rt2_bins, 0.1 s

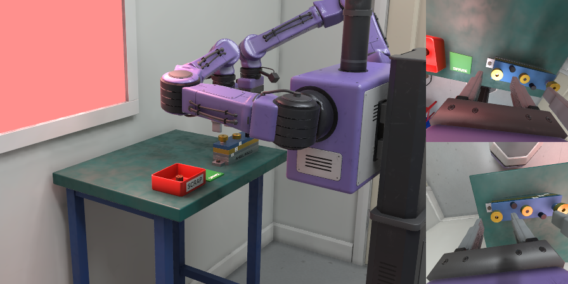R 468 -206 118, 0 0 -100, -11 99 0, 60. L 461 -51 118, 0 0 -100, 11 -99 0, 60. Base. Camera -454 1236 538, 57 -77 -29, -80 -60 1

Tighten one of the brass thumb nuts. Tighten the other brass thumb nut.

0 128 125 136 128 128 171 91 128 131 136 128 128 170 91 128 128 128
